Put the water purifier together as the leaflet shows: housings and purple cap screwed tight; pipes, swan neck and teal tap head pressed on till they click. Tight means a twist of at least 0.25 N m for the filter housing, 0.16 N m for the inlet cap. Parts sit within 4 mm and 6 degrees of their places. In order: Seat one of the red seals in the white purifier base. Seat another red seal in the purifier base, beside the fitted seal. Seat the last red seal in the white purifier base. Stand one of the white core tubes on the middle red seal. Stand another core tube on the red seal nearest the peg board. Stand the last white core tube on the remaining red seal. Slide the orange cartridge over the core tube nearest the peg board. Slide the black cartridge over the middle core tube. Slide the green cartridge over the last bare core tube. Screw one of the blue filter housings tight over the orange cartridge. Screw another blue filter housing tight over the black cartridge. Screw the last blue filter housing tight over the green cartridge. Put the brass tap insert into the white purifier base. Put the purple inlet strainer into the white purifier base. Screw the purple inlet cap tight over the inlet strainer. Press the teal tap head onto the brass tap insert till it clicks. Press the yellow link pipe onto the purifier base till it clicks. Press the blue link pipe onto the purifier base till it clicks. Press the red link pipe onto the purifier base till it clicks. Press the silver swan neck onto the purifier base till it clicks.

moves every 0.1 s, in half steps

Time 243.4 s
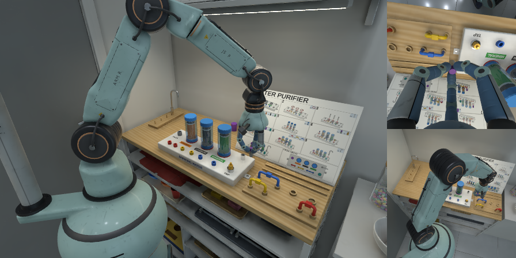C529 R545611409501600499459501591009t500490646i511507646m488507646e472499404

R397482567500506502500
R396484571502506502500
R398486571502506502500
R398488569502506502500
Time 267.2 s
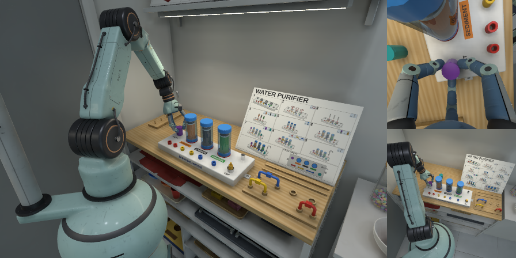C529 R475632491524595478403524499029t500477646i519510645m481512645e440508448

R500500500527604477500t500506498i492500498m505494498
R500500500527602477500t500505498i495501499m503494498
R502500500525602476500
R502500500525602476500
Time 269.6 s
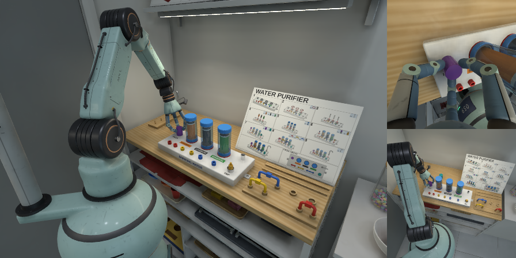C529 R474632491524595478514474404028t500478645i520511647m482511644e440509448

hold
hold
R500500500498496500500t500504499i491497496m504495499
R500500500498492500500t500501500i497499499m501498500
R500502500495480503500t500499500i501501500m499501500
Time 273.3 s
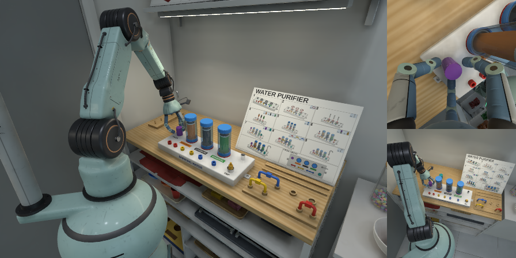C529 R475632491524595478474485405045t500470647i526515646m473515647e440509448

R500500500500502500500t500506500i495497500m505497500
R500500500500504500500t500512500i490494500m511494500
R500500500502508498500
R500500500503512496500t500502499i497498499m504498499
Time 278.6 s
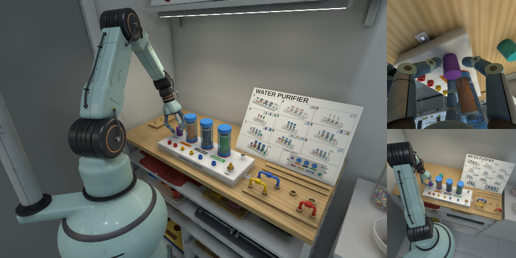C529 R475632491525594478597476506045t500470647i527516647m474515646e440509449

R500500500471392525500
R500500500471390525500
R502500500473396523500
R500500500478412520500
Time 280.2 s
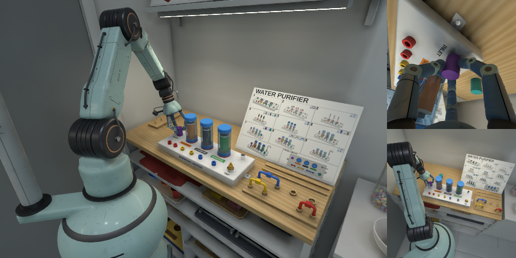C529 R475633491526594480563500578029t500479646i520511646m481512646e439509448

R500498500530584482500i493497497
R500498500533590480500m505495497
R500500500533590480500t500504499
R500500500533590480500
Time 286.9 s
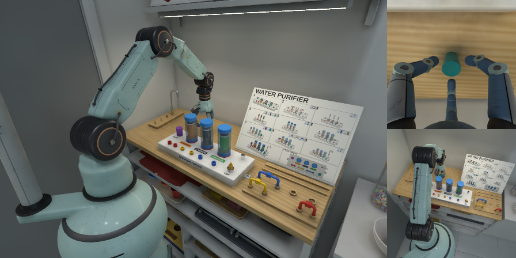C529 R509638507500600499469501595054t500466646i531518646m470518647e465523452

R500512500t500505500i496498500m504497500
R500504500t500505500i496498500m504497500
Rt500505500i496498500m505497500
Rt500505500i496498500m505497500
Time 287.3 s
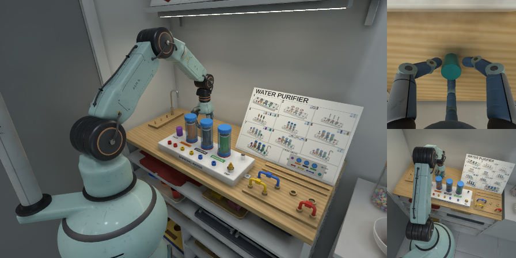C529 R509640507500600500469500595043t500472646i527515646m475514647e466524453

Rt500505500i496498500m505497500
Rt500505500i496498500m505497500
Rt500499500i496498500m500500499
Rt500499500i496497500m500500499
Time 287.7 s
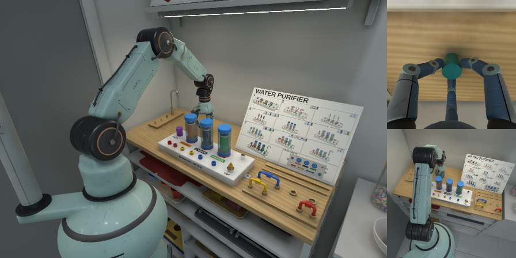C529 R509640507500600500469500595036t500474647i522513647m477513647e466524453

Rt500507498i494496498m509495497
R500488500t500520492i481489490m523486489
R500472498t500526488i474485484m530482482
R500448492t500524488i474485484
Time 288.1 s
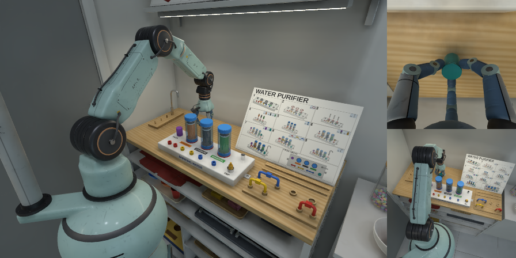C529 R509635507500600500469500595031t500477646i520512646m479512646e465523452

R498430481
R497410463t500522489
R496398446500500500500
R497400432t500525487i472482481m531481479
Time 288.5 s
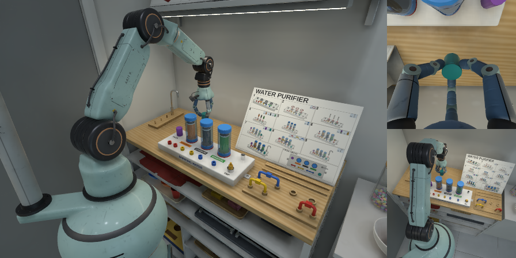C529 R509615498501600501469500595031t500477646i520513646m479512646e460510442

R497408422t500528484i469481477m535479475
R497418414t500530482i466479474m537478471
R497424404
R497440393i467479475
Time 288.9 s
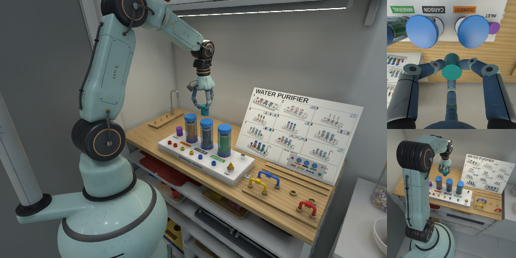C529 R508598478501600501469499595030t500478646i519513645m479512646e451497426

R500456388
R506474381
R508492379
R514514380
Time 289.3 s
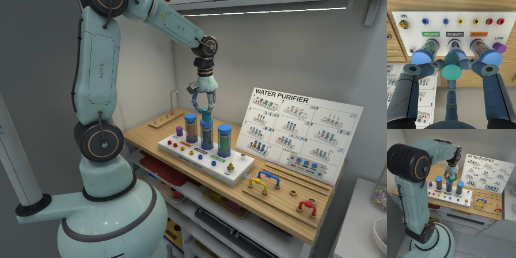C529 R509593452500600501469499595030t500478646i520513645m479512646e443490412

R523530384
R534546393
R542558400
R553568411
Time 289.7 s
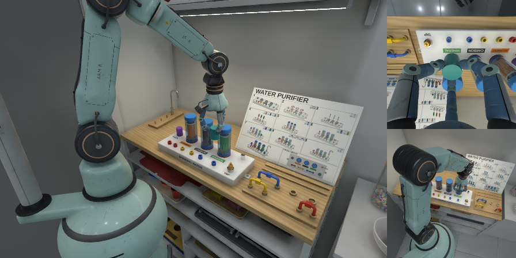C529 R516604429500600501469499595030t500478646i520513645m479512646e447490408

R556570424496500497500
R553566437
R544554454
R531540469
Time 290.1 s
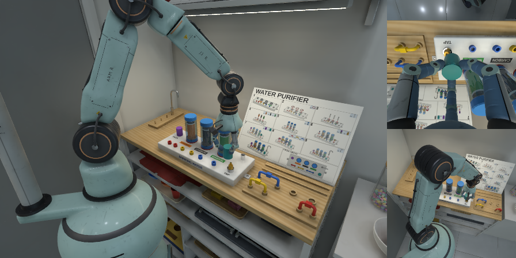C529 R527617417500600500469500595030t500478646i520513645m479512646e461495408

R520526482
Rt500527485i470479478m535479475
R502502498t500522489i476483485m529482482
Rt500521489i477483485m528483482
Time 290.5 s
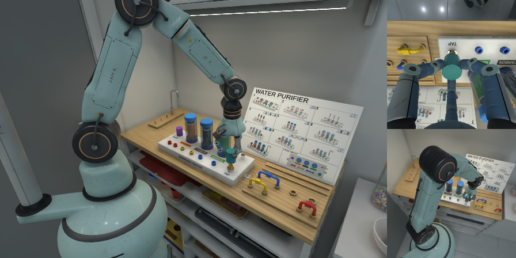C529 R528619416501600500469500595031t500478646i520512645m479512646e465496407

hold
R500502500
R500506502
R500512502
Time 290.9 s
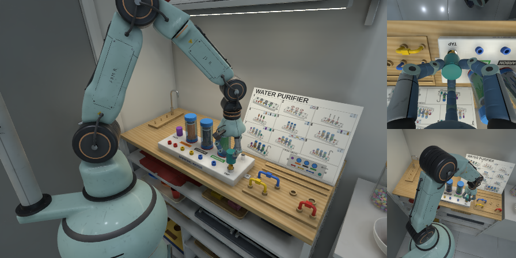C529 R528620416501600500469500595031t500477646i520512645m479512646e465496408

R500520502
R500526502
R500526500
R500526500
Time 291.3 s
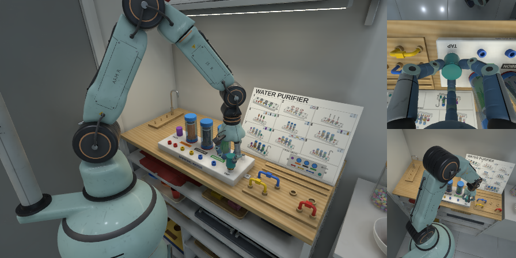C529 R528625416501600500469500595031t500477646i520512645m479512646e468498409

R500524500
R500520500
R500516500
R500514500
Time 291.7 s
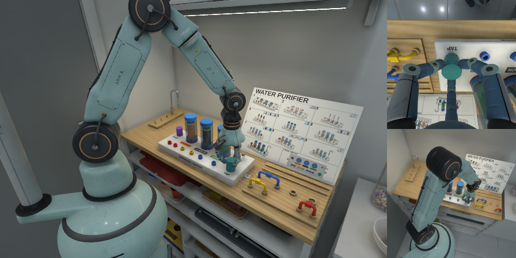C529 R528629416501600500469500595031t500477646i520512645m479512646e471500409

R500516500
R500516500
R500514500
R500514500t499525487i473483482m530481480
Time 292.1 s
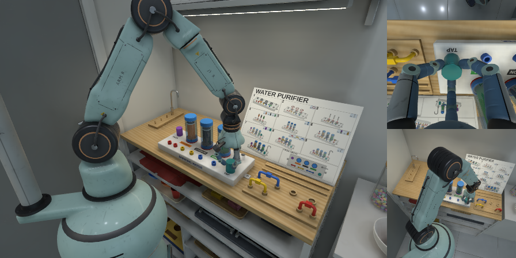C529 R528631416501600500469500595031t500477646i520512645m480512646e473501410

R502514500t499528485i469481479m533479477
Rt499531482i467480475m536478473
R502514500i466480475m537479473
Rt500530483
R502510500
R502504500
R502502500
R502498500
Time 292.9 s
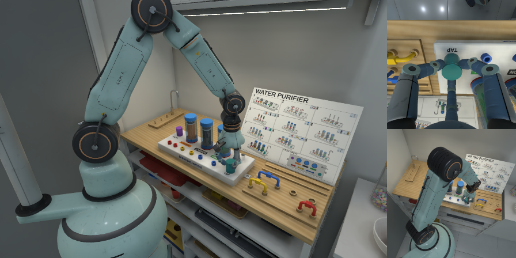C529 R528631416501600500469500595030t500478645i520512645m480512646e473501410

hold
Rt500528485i468481478m534480476
Rt500529484i467481476m535479474
Rt500530483i466480475m536478473
Rt500523488i473484483m529483481
R500498500t500508497i490494496m511494496
R500494500t500499500i501500500m499500500
R500484500t500497500i502501500m498501500
R503472496t500496500i504502500m496502500
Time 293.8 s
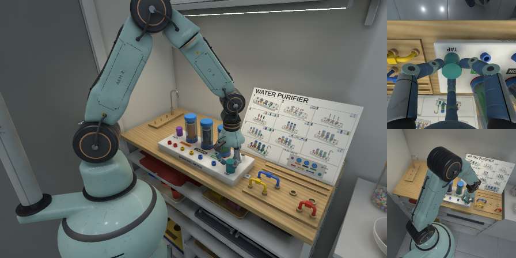C529 R528630416501600500469500595035t500475646i523513646m478513647e471500409

R513464486t500492500i506504500m493504500
R526468471i507504500
R548484444500502502500i504502500m496502500
R564502427
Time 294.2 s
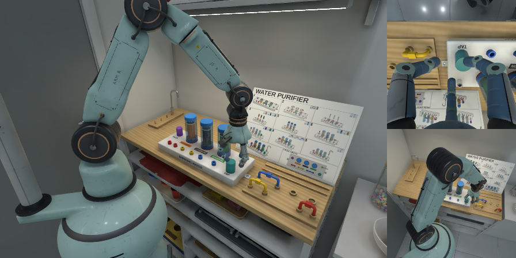C529 R534623409500600500469500595050t500467646i529517646m472517647e472499405

R566512425
R558514434
R542512451
R526508473
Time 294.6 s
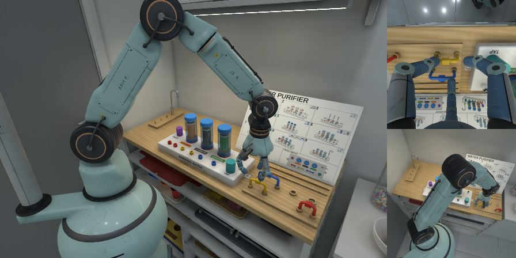C529 R547626395500600500470499595050t500467646i529517646m472517647e482505399

R513504486
hold
hold
hold
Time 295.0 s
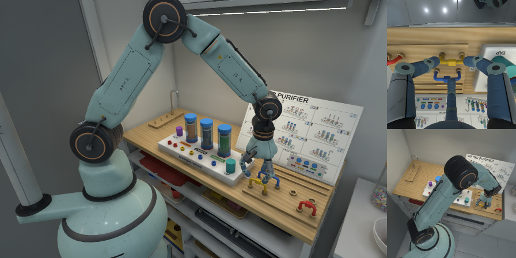C529 R548627393500600500470500595050t500467646i529517646m472517647e483506398

R500506502t500504500i497498500m504497500
R500514502
R498522502500498500500t500504500
R498524502t500504500i497498500m504498500
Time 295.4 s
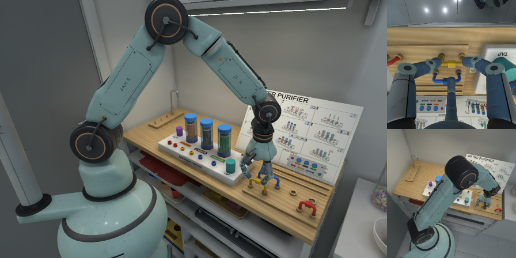C529 R548629393500600500469500595043t500471646i527515646m475514647e484507398

R500524502t500504500i497499500m504498500
R500522500t500504500m504498500
R498518500t500504501i497499501m504498500
R500512500t500504501i497498501m504498500
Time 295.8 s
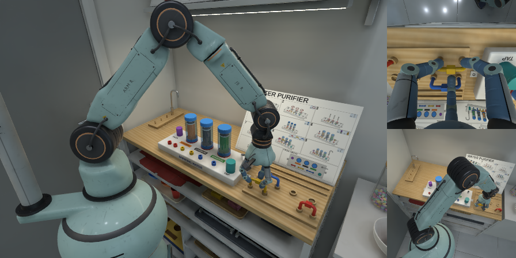C529 R548634394500600500469500595035t500475646i524514646m479512647e487509399

Rt500504500i497498500m504498500
Rt500506500i496497500m504498500
Rt500506500i495497500m504497500
Rt500505500m504497500
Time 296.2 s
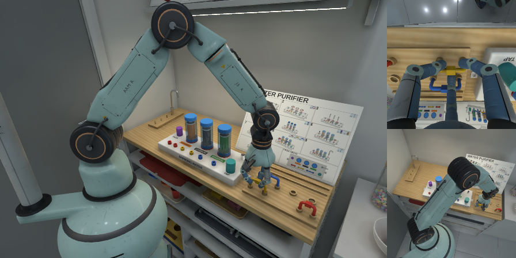C529 R548635394500600500469500595024t500482647i520511647m483510647e487509399

Rt500506500i495498500m504497500
Rt500506500i495497500m505498500
Rt500500499i495497500m500500499
Rt500499499i495497500m500500499
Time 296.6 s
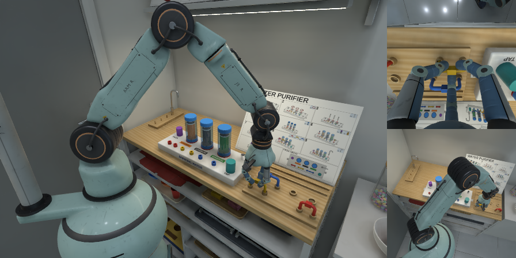C529 R548635393500600500469500595016t500485648i515508647m486509648e487509399

Ri495497500
R500498500i494497500
R500488500t500504498i495498497m505497497
R496474501t500508497i491495494m510494495
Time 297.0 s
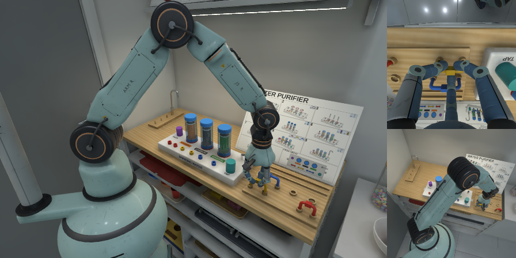C529 R548634394500600500469500595015t500484647i511506648m484509647e487509399

R480466506t500511495i488494491m514492492
R461466513t500509496i489494493m514493493
R433470527i490497495m515493493
R406476542i490498495
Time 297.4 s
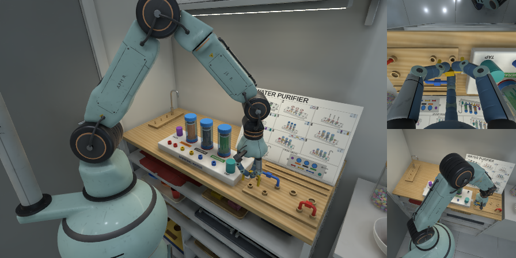C529 R539626397500600500469500595010t500488645i510503645m485508646e477502400

R396480559i490499495m514493493
R396484573i489499495
R400486584i489500495
R407488589
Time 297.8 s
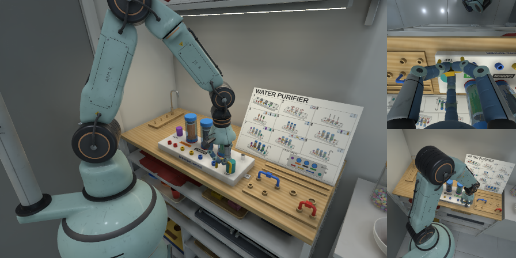C529 R517623412501600499469501595010t500488645i510504645m485508646e459493407

R412490595
R415490597
R416490604t500505498i489501496
R421490600
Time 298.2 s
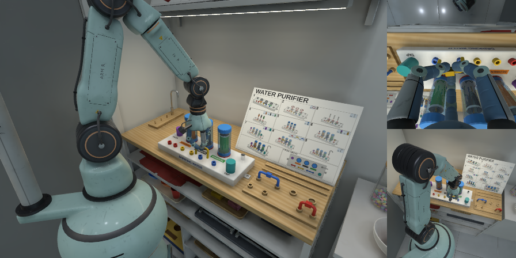C529 R498620433501600499469502595010t500489645i510504645m485508646e446490411

R429492590
R442492576504502503500
R461494553
R477498534
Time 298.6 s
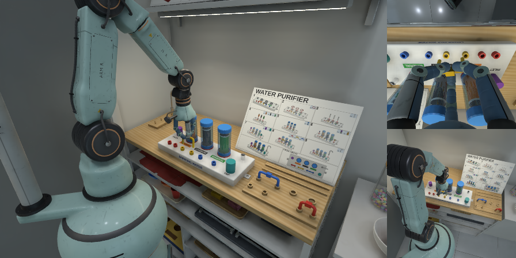C529 R485618449501600499470501595010t500489645i510505645m485509646e440490414

R490500518502498502500t500503498i490502496m513493493
Rt500501499i493502497m512495494
hold
hold
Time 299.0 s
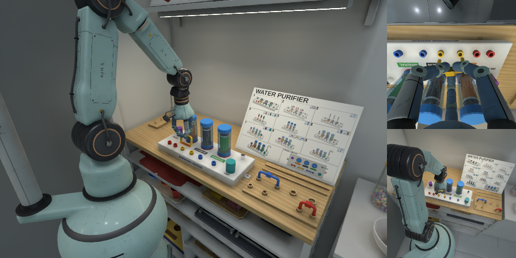C529 R484618452500600500469500595011t500488645i510505645m485509647e440490415

R499502496506504499500m513494493
R500504492512506500500
R500504490513506498500
R502506492511506498500
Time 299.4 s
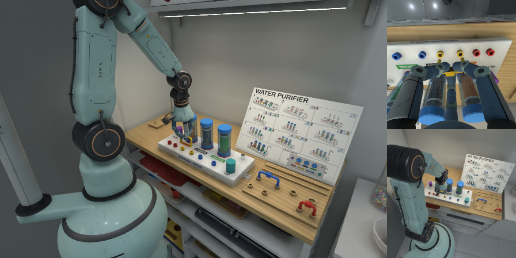C529 R484619450501600506473494596011t500488645i510505645m485509646e439489413

R501504496506504499500
R500502500
hold
hold
hold
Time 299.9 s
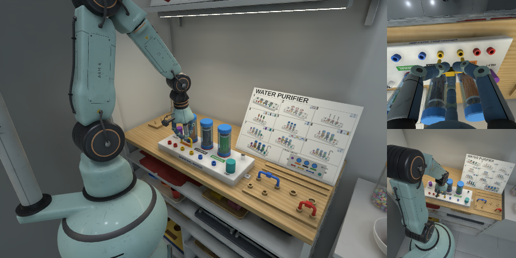C529 R484620450501600509474491596011t500488645i510505645m485509646e439489412

R500504500500502498500
R498508500498502498500
R496510501496502497500
R497512504497504495500
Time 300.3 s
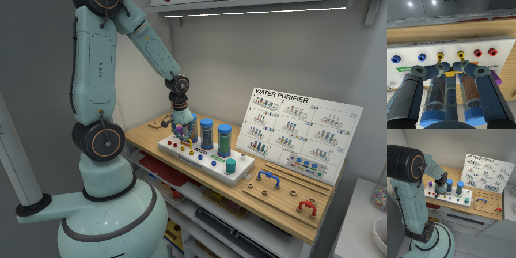C529 R483622450503600508476493597011t500488645i510505645m485509646e439490413

R500510502497504495500
R500510502
R500512500
R500512500
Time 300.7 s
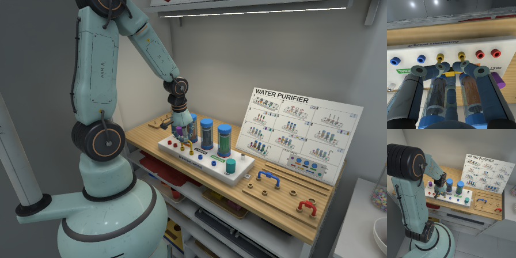C529 R483624450505600506477495597011t500488645i510505645m485509646e440490415

R500510500
R500510500
R500512500
R500512500
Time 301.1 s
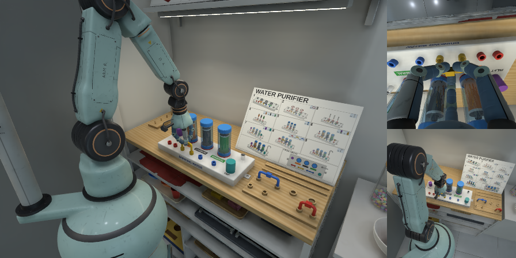C529 R483626450505600506477495597011t500488645i510505645m485509646e442491416

R500510500
R500510500
R500508500
R500504500
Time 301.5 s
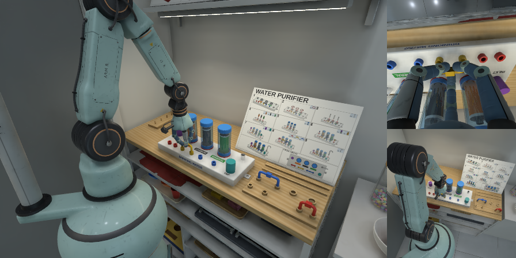C529 R483628450505600506477495597011t500488645i510505645m485509646e443492418

hold
hold
Rt500504499i491500497m516493492
R498502500t500509495i484497492m522490487
R498504500t500512494i481495490m525488485
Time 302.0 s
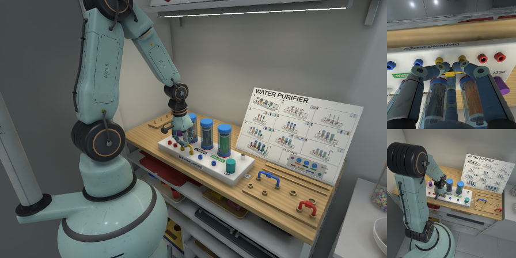C529 R483629450505600507477495597010t500489645i509505645m485509646e443492418

R500506500m525488484
R500508498t500510495i482496490
R500512498t500511494i479494488m528486481
R500516498t500513492i477492485m530484478
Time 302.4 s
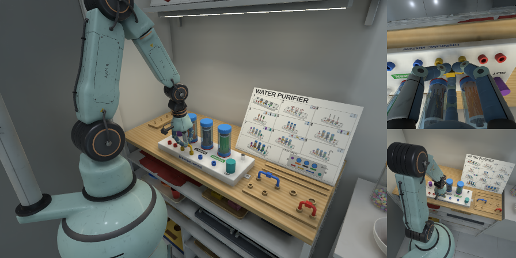C529 R483629450505600507477495597008t500491644i509505645m485510646e444492419

R500518498t500515492i474491483m532483477
R502520500t500516490i476486481m528483480
R502520500
hold
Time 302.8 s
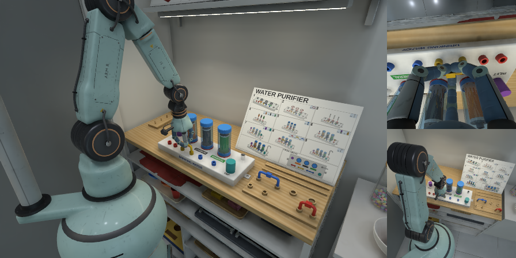C529 R483630450506600507477494597006t500492643i507501643m486510645e444493419

hold
R500508500
R500502500
R500498500
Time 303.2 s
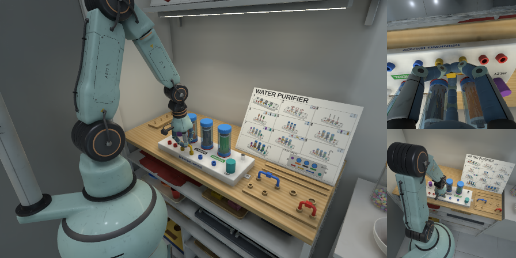C529 R483630450506600507477495597006t500492643i507501643m486511645e444492419

R500494500500500502500
hold
hold
R500494500t500512493i483493488m522486487
R500492500t500504498i494498497m508495497
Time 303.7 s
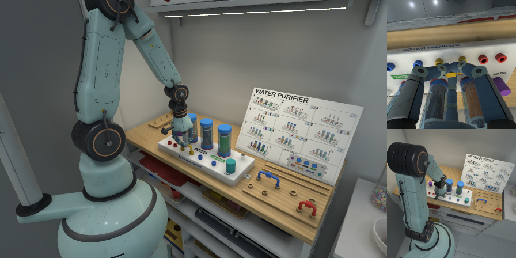C529 R483630450505600507477495597006t500492643i507500643m485510646e444492419

R500482500t500499500i501501500m499500500
R503472496t500497499i503502500m498501499
R507466487t500496500i504503500m496502499
R514468470498498500500t500482502i517512502m486507500
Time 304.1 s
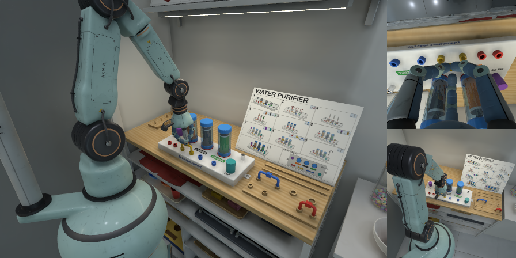C529 R484624449505600507477494597012t500489643i510502643m483511645e441490415

R531478445498498502500t500482503i517512503m489505501
R550490424498498502500t500485502i514511502
R570496416496496501500t500493501i508506501
R586500417494496501500t500496500
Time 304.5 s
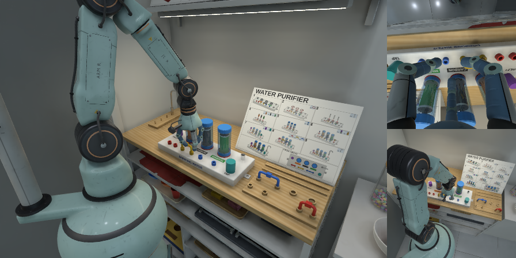C529 R494621434503600506475495597044t500470646i526514646m473516646e443489410

R597502425494496501500t500498500i502502500
R603504433496496501500
R606504438496496501500i500501500
R612506441494496501500
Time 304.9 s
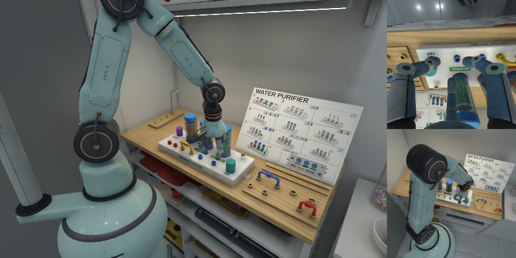C529 R516621419501600504472497596047t500468646i528516646m473516646e458493408

R615510446
R614512451496498499500
R613514455496496501500
R613516457
